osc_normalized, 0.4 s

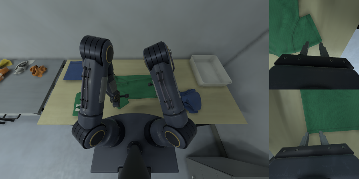R 403 -206 57, 0 1 -100, 100 5 0, 36. L 294 142 57, 0 0 -100, -100 -5 0, 36. Base. Head 0 62. Camera 37 0 813, 47 0 -88, 0 -100 0

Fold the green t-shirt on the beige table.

[-0.001, 0.001, -0.087, 0.000, 0.000, 0.000, 0.35, -0.004, -0.007, -0.090, 0.000, 0.000, 0.000, 0.34, 0.000, 0.000, 0.000, 0.000, 0.000]
